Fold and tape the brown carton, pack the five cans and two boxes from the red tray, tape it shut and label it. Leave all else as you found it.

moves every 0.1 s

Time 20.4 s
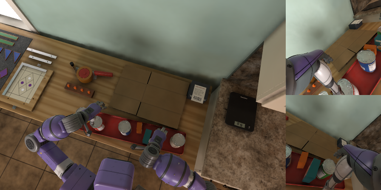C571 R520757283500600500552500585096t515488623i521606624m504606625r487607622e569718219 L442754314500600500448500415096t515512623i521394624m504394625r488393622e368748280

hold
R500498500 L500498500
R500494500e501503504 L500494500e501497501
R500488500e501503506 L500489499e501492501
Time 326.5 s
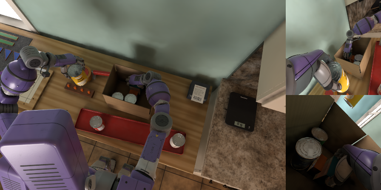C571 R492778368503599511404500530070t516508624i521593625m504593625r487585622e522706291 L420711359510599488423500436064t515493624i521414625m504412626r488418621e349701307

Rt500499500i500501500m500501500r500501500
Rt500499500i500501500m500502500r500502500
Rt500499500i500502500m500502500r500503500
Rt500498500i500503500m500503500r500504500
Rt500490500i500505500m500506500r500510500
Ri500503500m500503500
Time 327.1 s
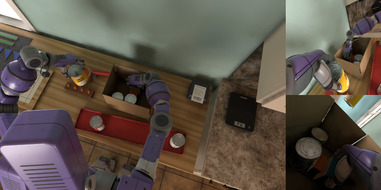C571 R492778368503599511404500529080t516502624i521597626m504597625r487591622e522706291 L420711359510599488423500436064t515493624i521414625m504412626r488418621e349701307

Rt500494500i500499500m500500501
Rm500497500
Rt499501500m500498500
hold
hold
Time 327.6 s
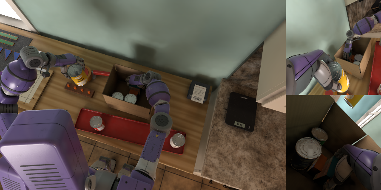C571 R492778368503599511404500529084t515497624i521596626m504596625r487597622e522706291 L420711359510599488423500436064t515493624i521414625m504412626r488418621e349701307

R500482499
R500464498
R500451497
R498450494e522468495
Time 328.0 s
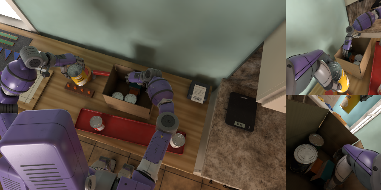C571 R492766368503599511404500530084t515497624i521596626m504596625r487597622e530699289 L420711359510599488423500436064t515493624i521414625m504412626r488418621e349701307

R498446494e520465495
R498443493e518465494 L500498500
R500446492499501501500e515470493 L503498500500499500500
R503451490499503500500e515471491 L508498499500498500500
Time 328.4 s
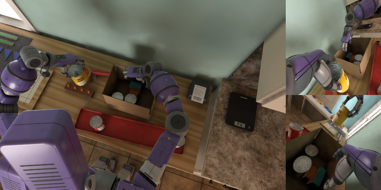C571 R491743365503599511405500530084t515497624i521596626m504596625r487597622e537685287 L420711359510599488423500436064t515493624i521414625m504412626r488418621e349701307

R514463484498508500500e522474483 L526499498500493501500
R525477476497514499500 L545500497499488502500
R532484472497518499500 L557500496498486502500
R533486471497519500500 L558500496499485502500
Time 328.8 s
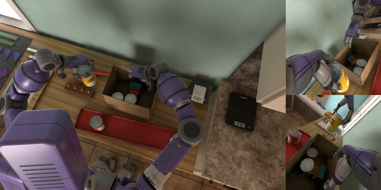C571 R500731356506600507412503546084t515497624i521596626m504596625r487597622e549675277 L435711358509599487433497426064t515493624i521414625m504412626r488418621e360703315

R532485471497519500500 L558500496500484501500
R531485471497518500500e524483464 L555500496500485501500
R532485471497519501500e522484462 L556500496500485500500
R533485471498519501500e520487460 L557500497500484500500
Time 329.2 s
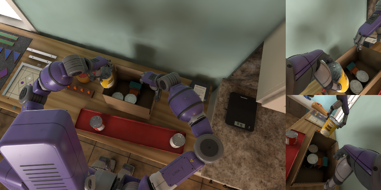C571 R514725344507600501428504569084t515497624i521596626m504596625r487597622e560668261 L459712357510599489452495413064t515493624i521414625m504412626r488418621e381704325

R533485471499519501500e518491459 L557499496501484500500
R532484471499519502500e516494459 L556499496501485500500
R531485470499519502500 L555500496501485499500
R532484470500519502500 L557499496502485499500
